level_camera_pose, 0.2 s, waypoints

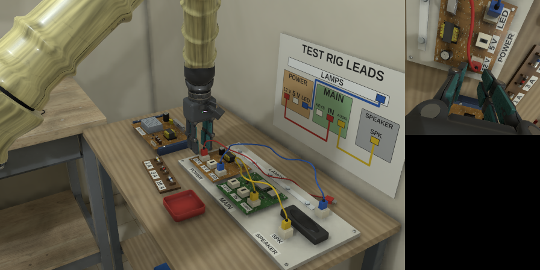R -13 584 1034, -1 100 3, -87 1 -50, 32. Base. Camera 645, 0 47 88, 100 1 0
R497646509499600503413501450032 B500500500

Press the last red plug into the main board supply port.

R497641509499600503413501450032
